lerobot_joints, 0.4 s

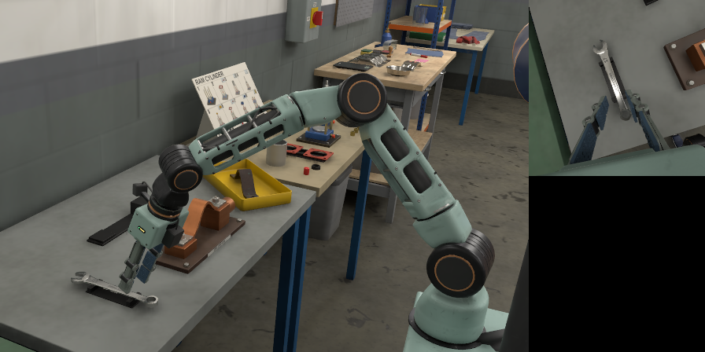R joints 10 37 42 89 -46 50 59, 638 166 65, 37 -3 -93, -17 -98 -4, 40. Torso joints 252. Base. Camera 75 1034 704, 31 -88 -37, -93 -35 7
{"j1.pos": 9.8, "j2.pos": 37.0, "j3.pos": 42.1, "j4.pos": 89.0, "j5.pos": -45.7, "j6.pos": 49.8, "j7.pos": 59.3, "grip.pos": 29, "t1.pos": 252.2, "forward.pos": 0.0, "left.pos": 0.0, "turn_left.pos": 0.0}

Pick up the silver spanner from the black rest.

{"j1.pos": 10.2, "j2.pos": 37.6, "j3.pos": 42.8, "j4.pos": 89.0, "j5.pos": -46.6, "j6.pos": 49.6, "j7.pos": 54.0, "grip.pos": 29, "t1.pos": 252.1, "forward.pos": 0.0, "left.pos": 0.0, "turn_left.pos": 0.0}
